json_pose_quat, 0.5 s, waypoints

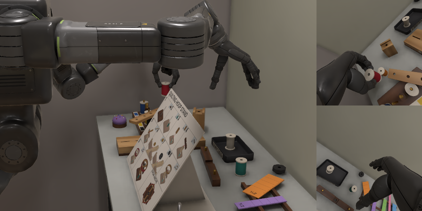R 570 3 267, 0 0 -100, 100 0 0, 96, tips 15 -12 123, 21 106 124, 4 106 125, -13 107 122, -28 104 102. L 464 410 153, 1 1 -100, -98 20 -1, 24, tips 16 -28 124, 24 -67 125, 6 -67 125, -10 -42 57, -22 -41 51. Base. Camera 119 -1139 638, 19 92 -34, 98 -20 0
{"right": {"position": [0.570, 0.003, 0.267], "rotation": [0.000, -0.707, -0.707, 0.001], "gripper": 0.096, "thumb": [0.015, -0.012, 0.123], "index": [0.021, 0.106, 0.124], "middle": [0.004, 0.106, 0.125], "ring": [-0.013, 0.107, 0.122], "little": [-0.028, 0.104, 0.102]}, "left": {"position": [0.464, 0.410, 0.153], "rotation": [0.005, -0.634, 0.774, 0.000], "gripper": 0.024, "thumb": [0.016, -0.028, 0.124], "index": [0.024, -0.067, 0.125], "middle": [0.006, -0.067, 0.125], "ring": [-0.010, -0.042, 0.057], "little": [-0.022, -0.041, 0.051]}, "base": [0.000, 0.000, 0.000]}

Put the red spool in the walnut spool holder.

{"left": {"position": [0.391, 0.423, 0.134], "rotation": [0.002, -0.685, 0.728, 0.001], "gripper": 0.009, "thumb": [0.017, -0.045, 0.118], "index": [0.023, -0.059, 0.123], "middle": [0.006, -0.057, 0.121], "ring": [-0.010, -0.042, 0.056], "little": [-0.021, -0.040, 0.052]}}
